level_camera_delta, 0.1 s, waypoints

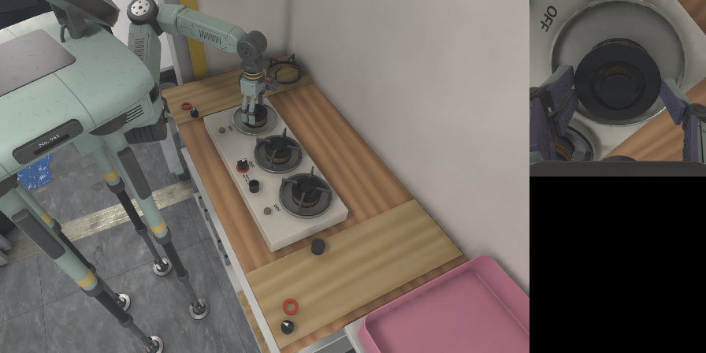R -41 854 948, 0 100 0, 42 0 91, 85. Base. Camera 1763, -1 79 61, 100 1 0

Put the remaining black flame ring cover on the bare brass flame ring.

R500501500500499501491 B500500499
